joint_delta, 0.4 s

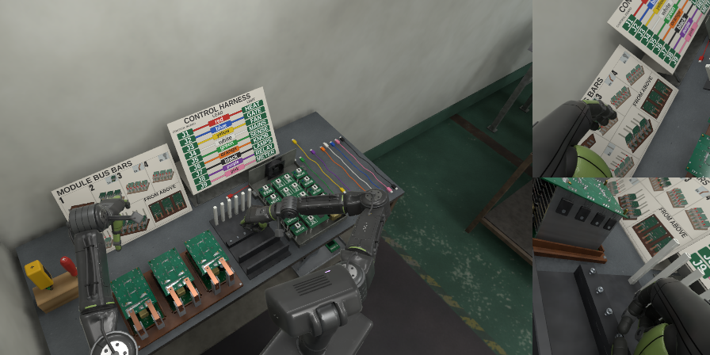R joints 71 78 -95 107 76 -21 3, 476 -322 29, 16 9 -98, 85 49 18, 0, tips 18 36 106, 19 55 108, 7 44 66, -10 40 59, -21 40 54. L joints 116 19 -93 51 113 -73 -11, 618 74 381, -1 0 -100, -70 71 0, 96, tips 15 22 118, 21 -115 119, 4 -115 120, -13 -116 116, -28 -113 96. Torso joints 404. Base. Camera -29 294 1339, 37 -51 -78, -77 -64 5

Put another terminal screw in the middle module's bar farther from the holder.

R499498501501494499506500t501502498i500497498m500501498r500501499l500501499 Lt500500500m500500501r500500500l500500500 B500500500
